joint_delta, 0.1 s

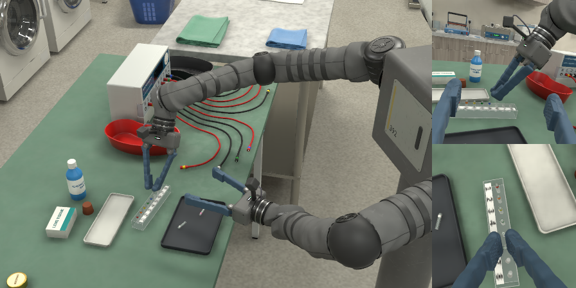R joints 67 42 -63 72 108 -80 -7, 703 -248 63, 30 40 -86, 80 -60 0, 5. L joints 89 18 -127 105 -27 -63 -27, 584 -123 139, 67 -74 0, -74 -67 0, 110. Camera 819 1003 1130, -19 -78 -60, -97 24 -2

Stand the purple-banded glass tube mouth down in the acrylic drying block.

R499500500501498502500501
